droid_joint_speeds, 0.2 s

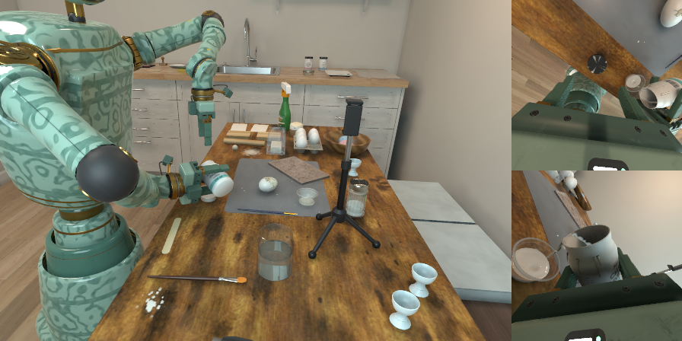R joints 79 30 -129 119 -27 -88 -107, 460 -25 87, 82 57 -5, 21 -22 95, 61. L joints 125 34 -119 131 117 -78 138, 375 131 151, 0 0 -100, 43 -90 0, 82. Torso joints 251. Camera 625 -832 482, -8 91 -41, 100 10 2

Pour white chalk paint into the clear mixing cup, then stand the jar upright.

[-0.01, 0.00, 0.01, 0.00, -0.01, 0.00, 0.01, 0.54, 0.00, 0.00, 0.00, 0.00, 0.00, 0.00, 0.00, 0.25, 0.000]
